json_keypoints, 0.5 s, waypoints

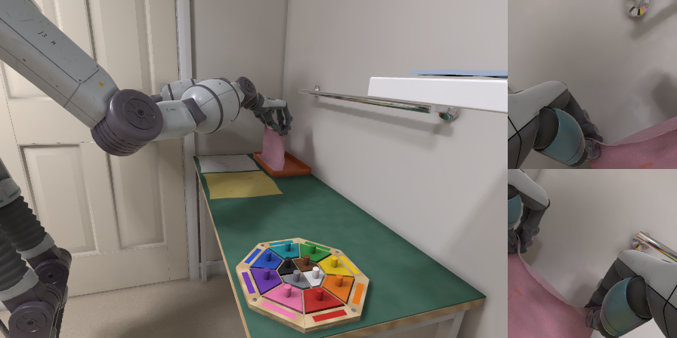R 885 88 924, 44 9 -89, 88 16 45, 0, tips 18 51 153, 27 65 155, 6 64 156. L 919 283 924, 45 0 -89, -89 -1 -45, 0, tips 21 -51 154, 30 -65 156, 6 -62 154. Base. Camera 355 -900 1128, 37 87 -31, 92 -38 3
{"right": {"points": [832.3, 77.0, 1031.1, 876.6, 86.3, 919.5, 894.2, 89.5, 928.5], "thumb": [18.3, 51.2, 152.6], "index": [27.4, 64.6, 155.3], "middle": [6.3, 63.5, 155.5]}, "left": {"points": [864.4, 282.7, 1031.0, 910.1, 282.7, 919.6, 927.9, 282.9, 928.7], "thumb": [21.2, -50.9, 153.8], "index": [30.3, -64.9, 155.6], "middle": [6.1, -62.1, 153.8]}, "base": [0.0, 0.0, 0.000]}

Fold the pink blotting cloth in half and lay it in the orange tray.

{"right": {"points": [853.3, 73.0, 997.1, 905.2, 83.3, 889.0, 922.1, 86.4, 899.2], "thumb": [24.5, 77.4, 142.4], "index": [28.6, 43.1, 146.1], "middle": [6.9, 54.6, 150.6]}, "left": {"points": [889.1, 281.0, 1000.4, 935.4, 281.0, 889.2, 953.4, 281.2, 898.6], "thumb": [24.8, -80.0, 141.5], "index": [28.9, -43.1, 146.4], "middle": [6.6, -55.1, 150.1]}, "base": [0.4, -0.6, 0.000]}
